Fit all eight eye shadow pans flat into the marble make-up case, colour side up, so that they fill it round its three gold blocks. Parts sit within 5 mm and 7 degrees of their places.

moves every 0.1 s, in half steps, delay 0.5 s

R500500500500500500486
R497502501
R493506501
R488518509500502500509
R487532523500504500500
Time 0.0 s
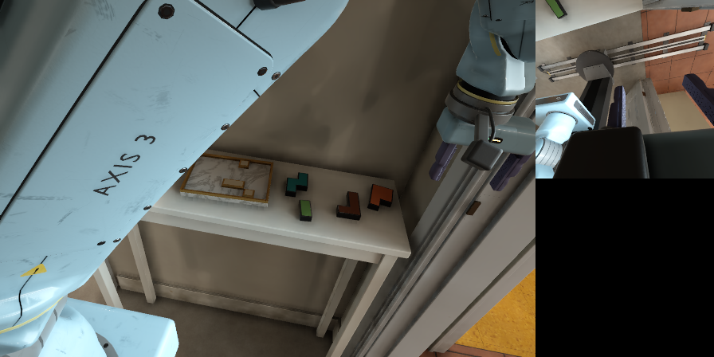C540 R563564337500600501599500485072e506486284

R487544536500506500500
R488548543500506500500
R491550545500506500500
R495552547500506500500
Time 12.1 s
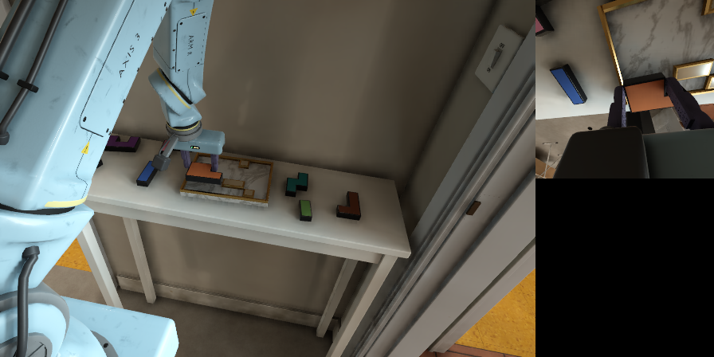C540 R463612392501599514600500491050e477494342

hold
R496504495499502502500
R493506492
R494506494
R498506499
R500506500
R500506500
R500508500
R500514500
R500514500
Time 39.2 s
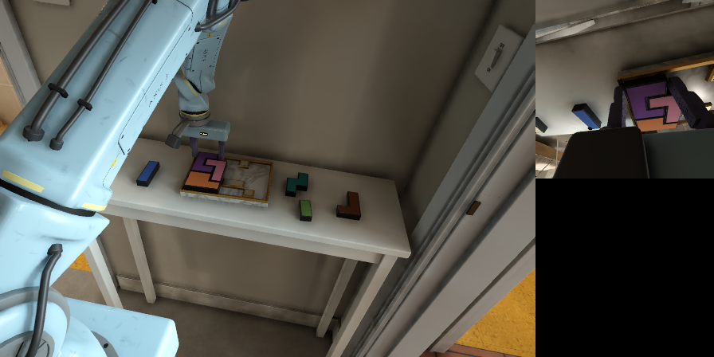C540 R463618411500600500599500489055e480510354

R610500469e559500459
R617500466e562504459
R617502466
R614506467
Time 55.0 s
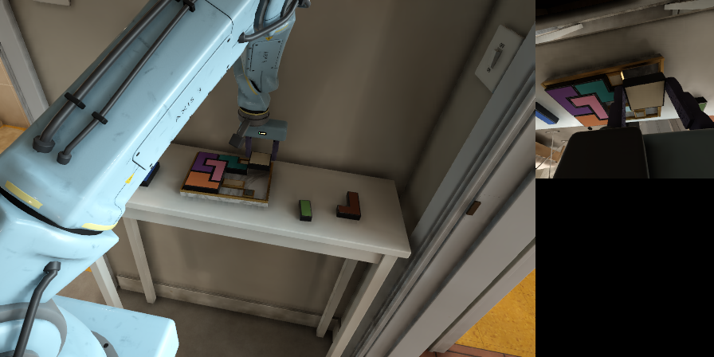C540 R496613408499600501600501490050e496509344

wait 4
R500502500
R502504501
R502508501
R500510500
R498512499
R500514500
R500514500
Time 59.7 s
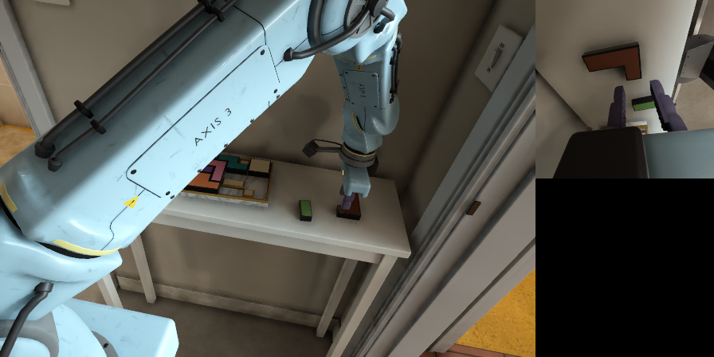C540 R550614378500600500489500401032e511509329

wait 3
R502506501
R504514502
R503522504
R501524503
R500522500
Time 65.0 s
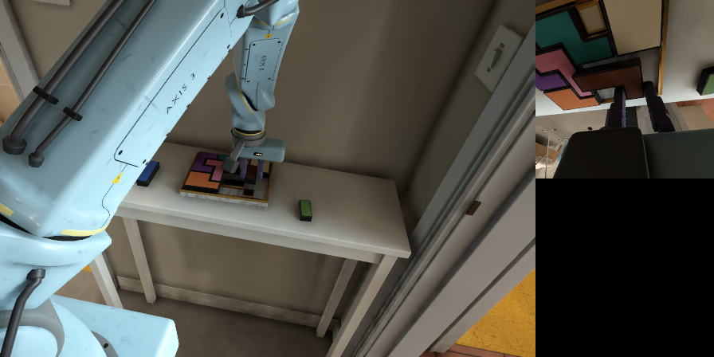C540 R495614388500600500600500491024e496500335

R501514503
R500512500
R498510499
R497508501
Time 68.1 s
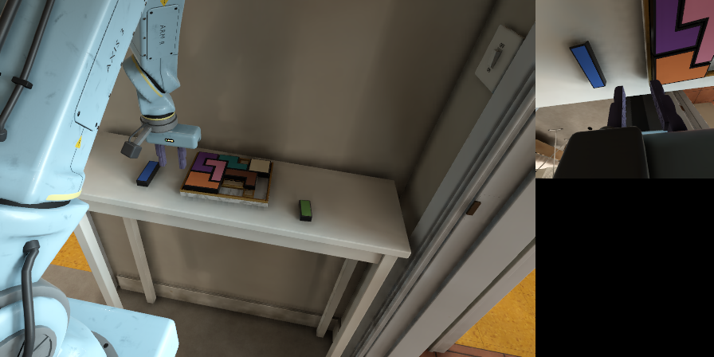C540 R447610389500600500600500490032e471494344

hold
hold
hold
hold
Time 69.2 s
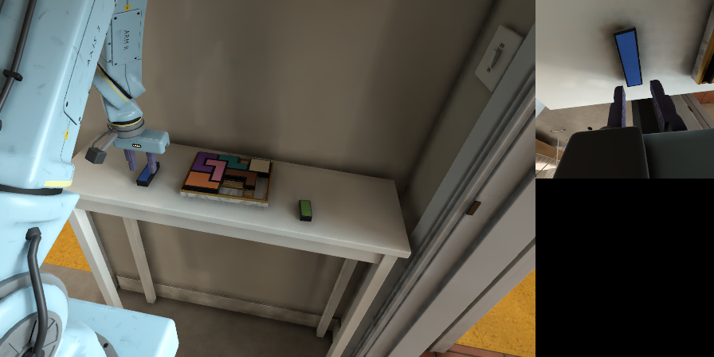C540 R434615389500600500599500490032e459497350

R500512500
R500508500
hold
hold
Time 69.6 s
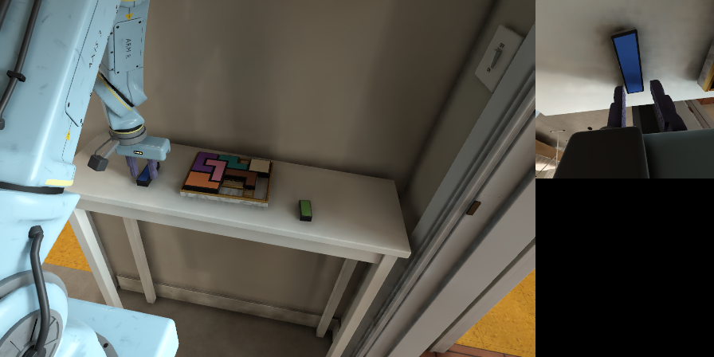C540 R434620389500600500599500490032e458499353

R500500500500500500490
hold
hold
R500500500500500500496
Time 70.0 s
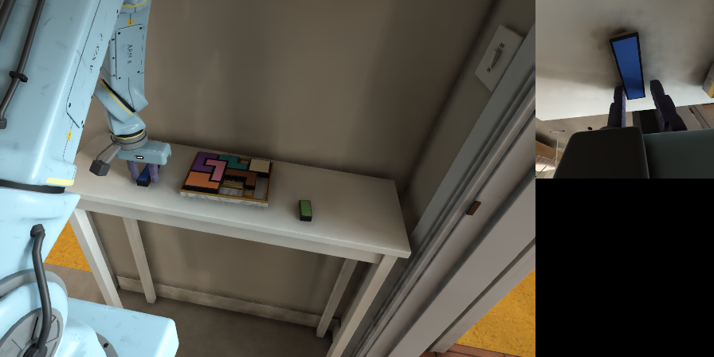C540 R434622389500600500599500490032e458501354

hold
hold
hold
hold
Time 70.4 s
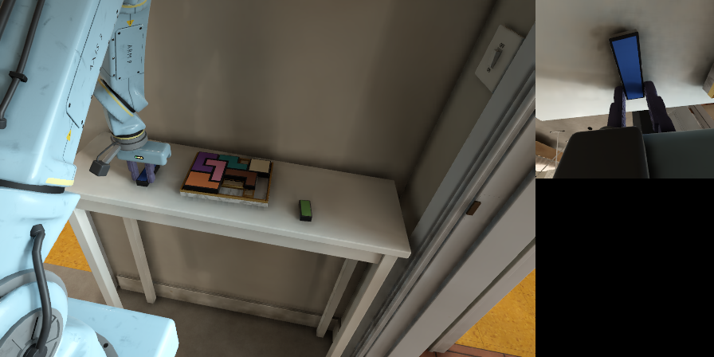C540 R434622389500600500599500490025e457501355

R500490500
R500478500
R501458498
R505442498
R529442498
R556456494
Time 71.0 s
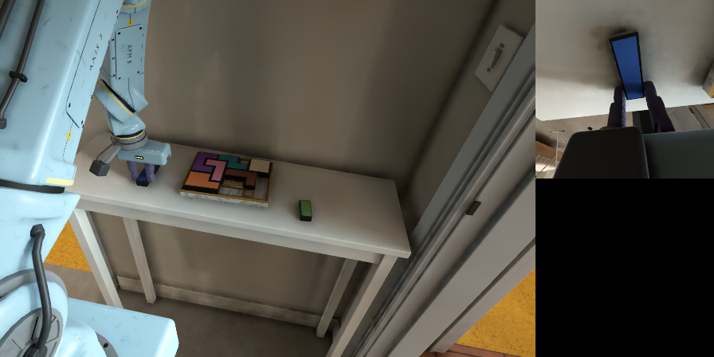C540 R434622389500600500599500490024e457501355

R585476490
R606492485e571494466
R618500485
R623500483
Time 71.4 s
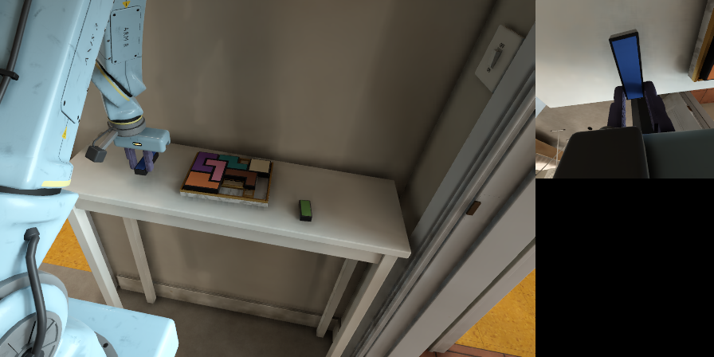C540 R435612389500600500599500490024e459495349

R622500485
R622502485500500500500
R621506484
R615510486e569522470
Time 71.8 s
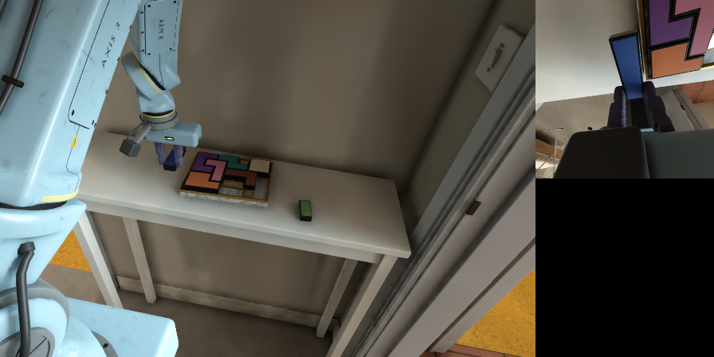C540 R454608387500600500599500490024e471491341

R595520489
R571524491500498500500
R534518496
R513512498
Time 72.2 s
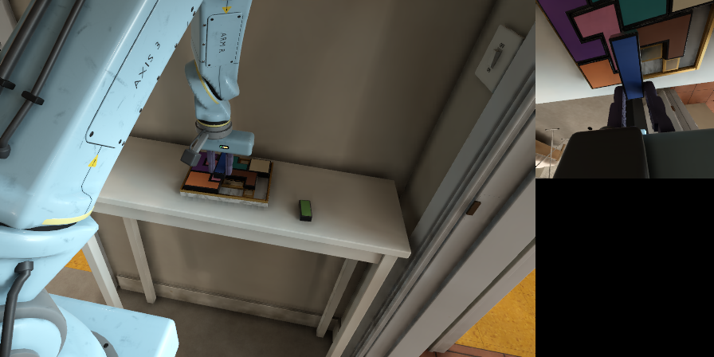C540 R481608384499600500599501490024e486492334

hold
hold
hold
hold
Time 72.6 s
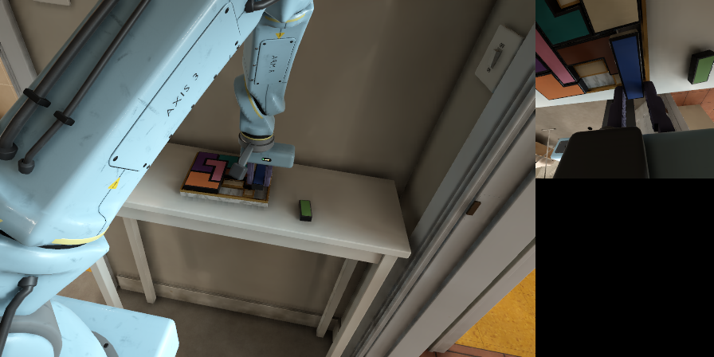C540 R500612382499600500600501491024e499497329

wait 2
R500502500
R503504499
R503508499
R500510500
R497512501
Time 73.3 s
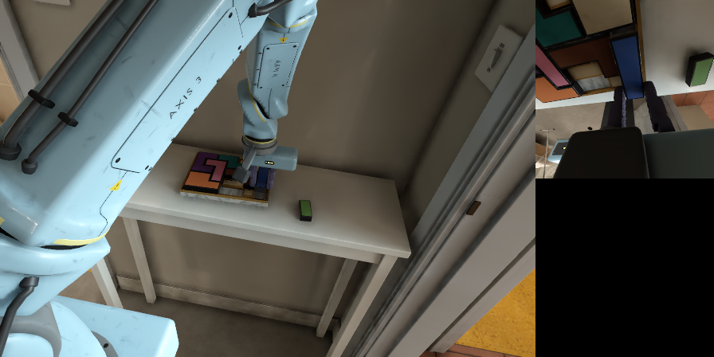C540 R500613381499600500600501491024e500498329

R497514501
R499516502
R500514500
R500510500
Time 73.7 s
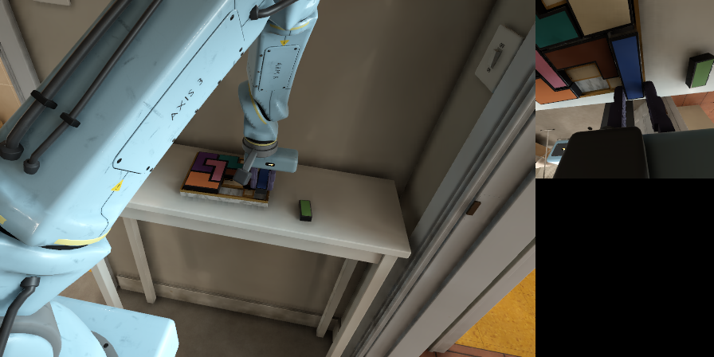C540 R501614381499600500600501491024e500499330

R500506500
hold
hold
hold
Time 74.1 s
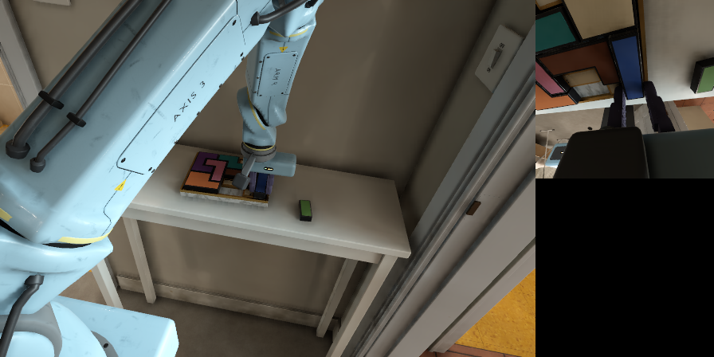C540 R500617382499600500600501491024e501501332

R498500499501498498510
R498500499501498498505
R498500499500500500500
R500500500
hold
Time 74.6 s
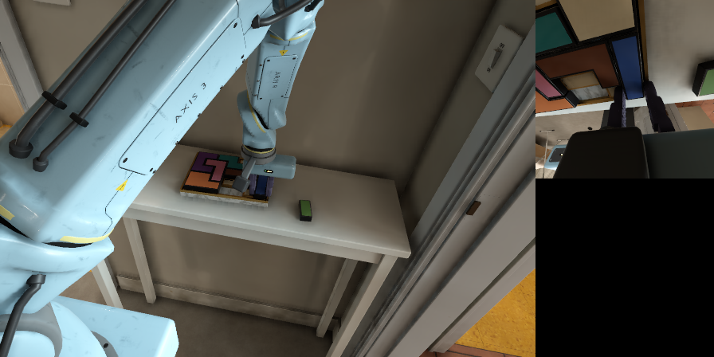C540 R500618382499600500600501491024e501502333

hold
hold
hold
R500490500
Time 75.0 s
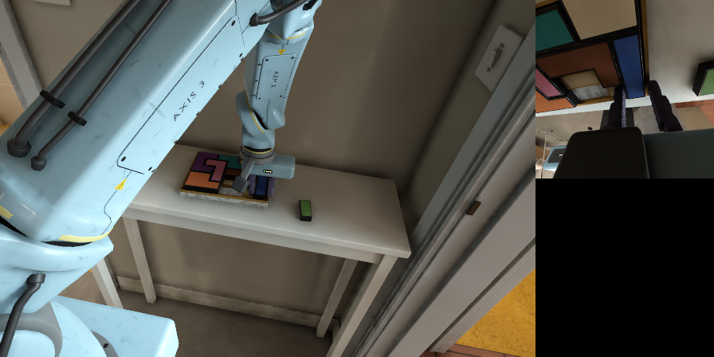C540 R500619381500600500600500491029e500501333

R500480500
R505470498
R516466495500498500503
R540476485500496500500
R563490480500494500500
R580502475500494500500
R585506474500492500500
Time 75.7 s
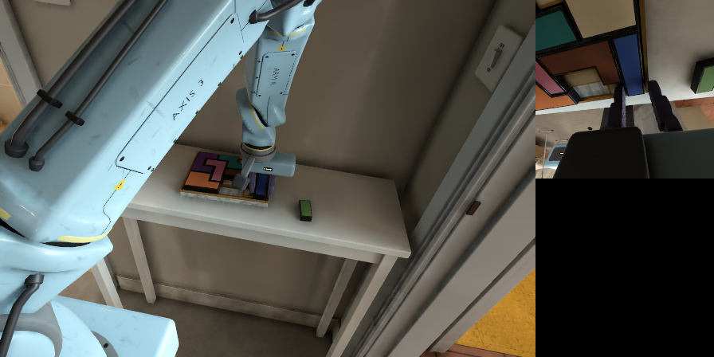C540 R500616381500600500600500491029e500500332

R574512474498492499500
R554518482
R527516492500498500500
R511510497
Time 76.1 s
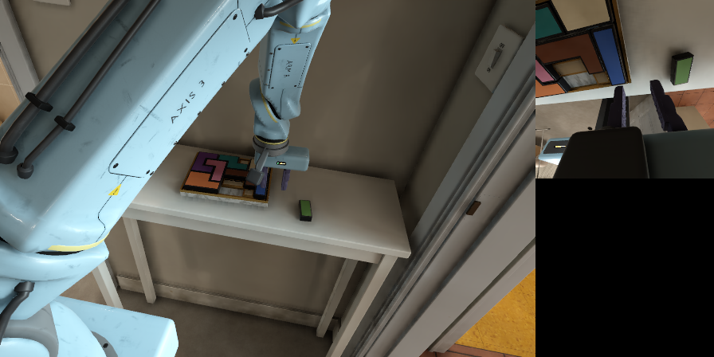C540 R508611379500600500600500494032e503498326

hold
hold
hold
hold
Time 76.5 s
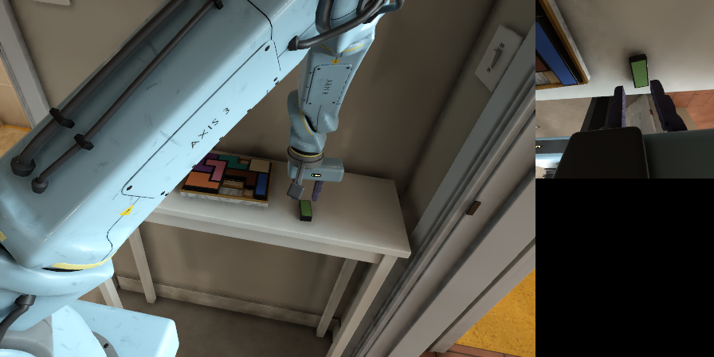C540 R524614374500600500600500499032e511502321

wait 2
R501508503e508508498
R503514504
R503520504
R499524502
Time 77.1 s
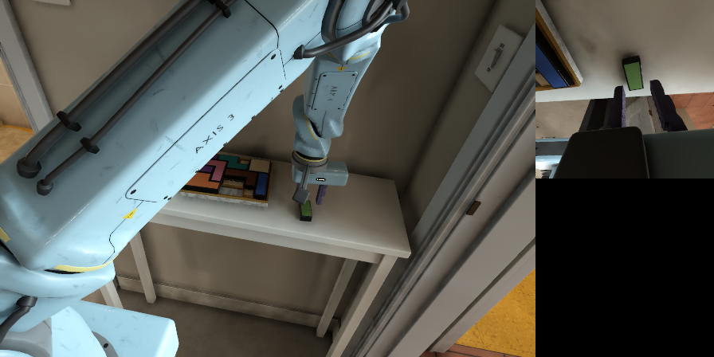C540 R525615374500600500600500499032e512503320

R500522500
R500518500
R500512500
R500508500
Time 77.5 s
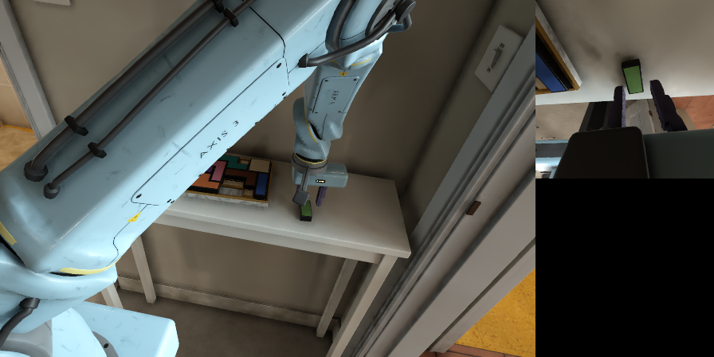C540 R526617374500600500600500499032e513505321

hold
hold
R500500500502500501490
hold
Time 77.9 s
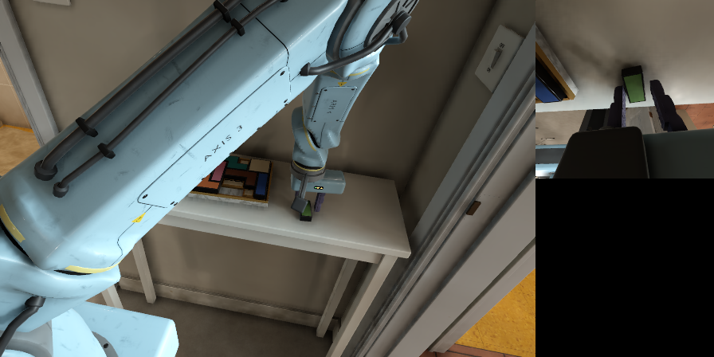C540 R525622374500600500600500499032e514507323

R500500500500500500500
hold
R500500500500500500496
hold
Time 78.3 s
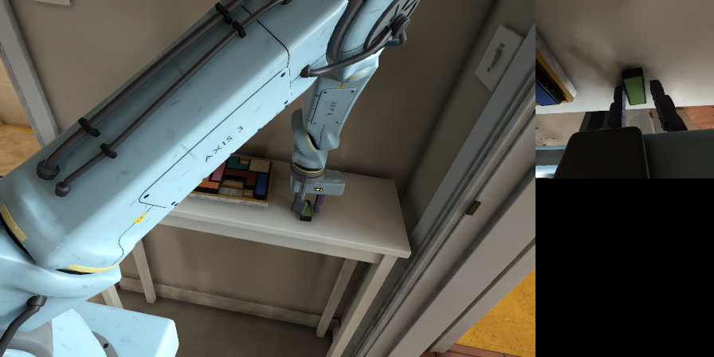C540 R525622375500600500600500499032e514508323

hold
hold
R500490500
R500478500
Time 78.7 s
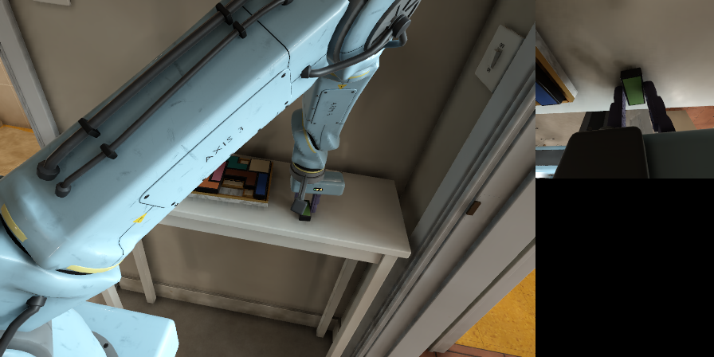C540 R525622375500600501600500499024e515508323

R500458500500498500500
R495442502500494500500
R480448503500480500500
R466466504500462500500
R450484507500444500500
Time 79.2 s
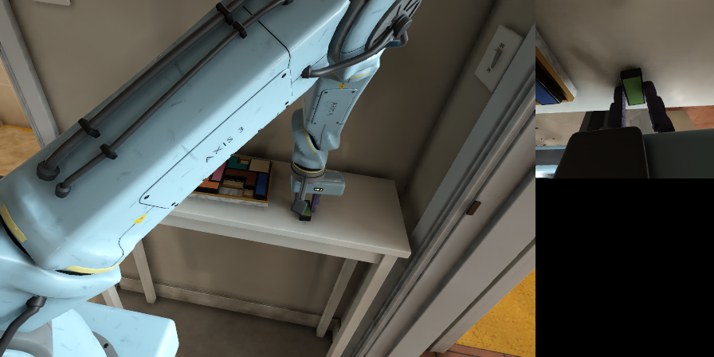C540 R525621375500600501600500499024e514508322

R438494509498430499500
R432500511498426499500e495498509
R432502511499426502500e498502508
R433502509499424502500e493500512
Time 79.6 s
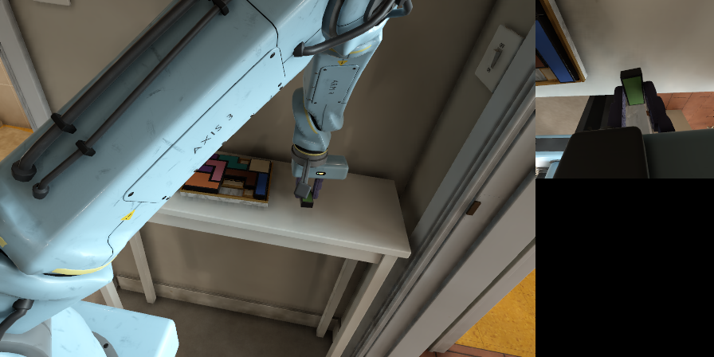C540 R524611375500600501600500506024e511501319

R430502512500424500500e490500515
R430502512500424500500
R436506508500428500500
R448514508502442501500
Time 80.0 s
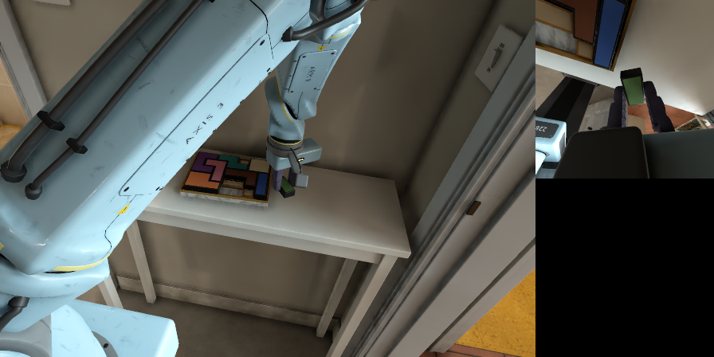C540 R511609377500600500585500553024e509499319

R460520506502456501500
R480516503500476500500
R493510501
hold
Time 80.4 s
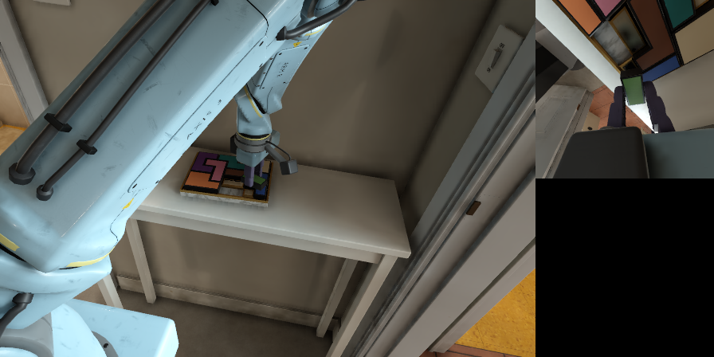C540 R496609378500600500542500591024e507499323

R500500500500500500500
hold
hold
hold
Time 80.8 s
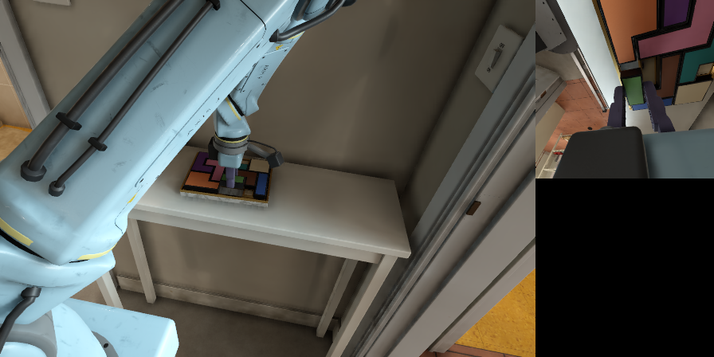C540 R487613380500600501510499599024e505501327

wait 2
R501502498499500502500
R499506497
R499508497
R498510499
R499512502
R499514502
